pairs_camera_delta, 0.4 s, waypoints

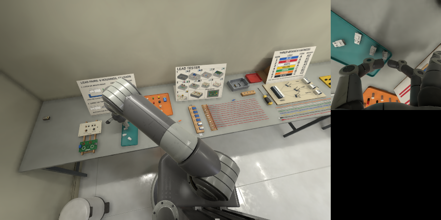R -327 96 1047, -5 48 88, -64 -69 34, 7, tips 0 -16 158, 30 122 159, 0 14 161, -30 125 157. Base. Camera 987, 0 -53 -85

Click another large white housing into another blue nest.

position x=-3 y=+16 z=+23 rotation rx=+0.0 ry=+0.5 rz=+0.8 grip=+1 thumb thumb_x=+0 thumb_y=-1 thumb_z=+0 index index_x=+0 index_y=+3 index_z=-3 middle middle_x=+0 middle_y=+0 middle_z=+0 ring ring_x=+0 ring_y=+0 ring_z=+1 | base forward=+0 left=+0 turn_left=+0.0
